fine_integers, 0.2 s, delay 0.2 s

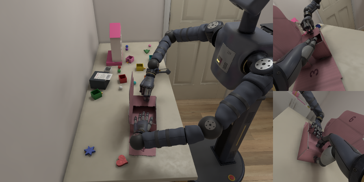R 500 -72 64, 18 34 -92, 42 82 38, 34, tips 13 22 123, 22 69 124, 6 73 123, -10 40 63, -21 39 57. L 544 125 0, -24 -35 -91, 14 91 -39, 28, tips 50 -106 74, 26 -143 97, 4 -154 102, -17 -142 101, -40 -123 85. Base. Camera 699 830 849, -11 -78 -62, -99 16 -2
49968,-7227,6422,6999,29046,5780,3424,1261,2164,12303,2241,6871,12361,621,7306,12268,-957,4000,6298,-2130,3919,5690,54429,12464,35,-2685,-28622,5564,2772,4990,-10556,7388,2650,-14304,9712,421,-15351,10203,-1728,-14189,10141,-3961,-12294,8527,0,0,0

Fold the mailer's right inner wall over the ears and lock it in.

51337,-7239,4483,4441,28102,3383,3589,1523,2332,12357,2355,7225,12475,621,7318,12468,-957,4000,6550,-2133,3915,5942,53973,12667,-1953,-2456,-28039,5244,2912,5080,-10412,7544,2659,-14317,9697,389,-15340,10161,-1729,-14501,9727,-4039,-12248,8523,-6,0,-6
